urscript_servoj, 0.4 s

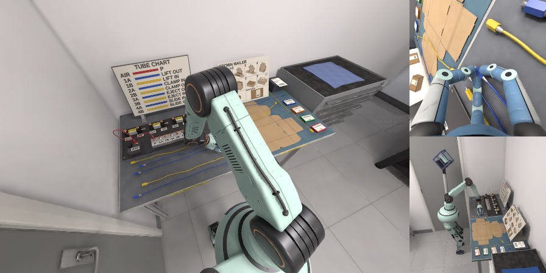R joints -14 49 111 -67 54 -19, 437 -77 16, 3 -74 -67, -2 67 -74, 10, tips 0 -13 144, 12 6 145, -12 6 145. Torso joints 315. Base. Head -20 53. Camera 38 185 709, 56 -21 -80, -34 -94 0
servoj([-0.2385, 0.8515, 1.9369, -1.1614, 0.9402, -0.3267])
rq_move(237)
set_thumb([0.000, -0.013, 0.144])
set_index([0.012, 0.006, 0.145])
set_middle([-0.012, 0.006, 0.145])
set_torso([0.315])
set_base([0.000, 0.000, 0.0000])
set_head([-0.3502, 0.9262])

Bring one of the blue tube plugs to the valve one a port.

servoj([-0.2333, 0.8551, 1.9331, -1.1653, 0.9397, -0.3277])
rq_move(198)
set_thumb([0.000, 0.015, 0.126])
set_index([-0.024, -0.014, 0.112])
set_middle([0.024, -0.014, 0.113])
set_base([0.000, 0.000, -0.0001])
